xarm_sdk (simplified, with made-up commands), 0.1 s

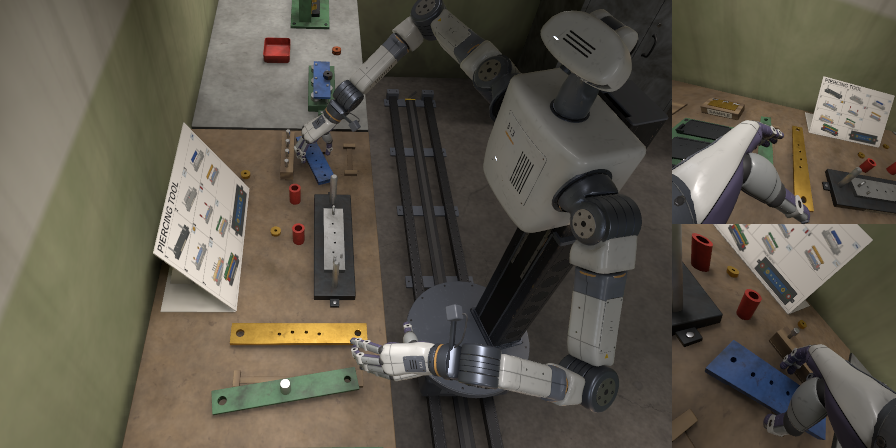R 461 -477 31, 1 0 -100, 100 9 1, 70, tips 15 5 124, 24 90 125, 6 89 125, -10 40 66, -21 39 59. L 519 252 229, 7 -77 -64, -100 -9 0, 96, tips 15 12 123, 21 -106 124, 4 -106 125, -13 -107 122, -28 -104 102. Base. Camera 788 676 1219, -21 -58 -79, -96 28 4
right.set_servo_cartesian([461.4, -477.3, 31.5, 179.3, 0.0, 95.2])
right.set_gripper_position(618)
right.move_thumb(15.2, 4.6, 124.2)
right.move_index(24.0, 89.5, 125.3)
right.move_middle(6.4, 89.4, 125.2)
right.move_ring(-9.9, 40.1, 66.4)
right.move_little(-21.3, 39.1, 59.2)
left.set_servo_cartesian([519.2, 252.0, 228.5, 179.9, -50.3, -85.0])
left.set_gripper_position(850)
left.move_thumb(15.0, 12.0, 123.1)
left.move_index(21.1, -105.6, 124.2)
left.move_middle(4.0, -106.2, 125.3)
left.move_ring(-12.5, -106.9, 121.5)
left.move_little(-28.1, -104.4, 102.2)
base.move(0.0, 0.0, 0.0)

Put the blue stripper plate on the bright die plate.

right.set_servo_cartesian([461.5, -477.3, 24.5, 179.2, 0.0, 95.2])
right.set_gripper_position(620)
right.move_thumb(15.2, 3.8, 124.1)
right.move_index(24.1, 89.9, 125.1)
right.move_middle(6.4, 89.1, 125.1)
right.move_ring(-10.0, 39.5, 65.9)
right.move_little(-20.7, 38.7, 58.4)
left.set_servo_cartesian([519.0, 252.2, 228.7, 180.0, -50.3, -85.0])
base.move(0.0, -0.1, 0.0)
